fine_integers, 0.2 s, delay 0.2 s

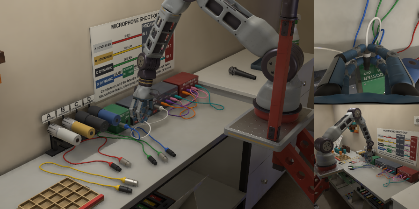R 738 141 79, 0 23 -97, 3 97 23, 1, tips 19 -8 146, 18 9 146, -18 14 146, -18 -14 146. Base. Camera -308 1359 866, 56 -72 -41, -79 -62 0
73751,14065,7908,531,31188,3675,138,1853,-803,14610,1842,936,14587,-1842,1422,14581,-1842,-1434,14583,0,0,0

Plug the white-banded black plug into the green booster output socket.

74665,14098,5002,259,31212,3677,0,1844,1395,13361,1842,-2058,12793,-1842,-1716,12901,-1842,1660,12908,2,2,0
